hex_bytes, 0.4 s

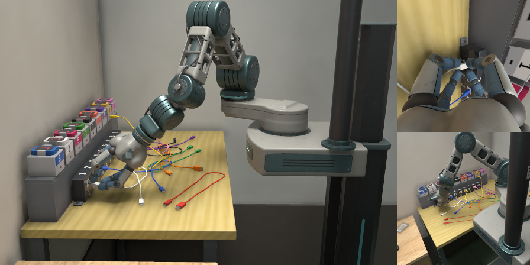R -268 427 1054, -71 71 1, -48 -49 72, 23, tips 0 -22 157, 20 0 157, 0 20 157, -20 0 157. Base. Camera 479, 0 27 96, 100 0 0

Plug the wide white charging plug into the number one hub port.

8017FF7EF800800800D658008008008008008008008008008008008007FC800802
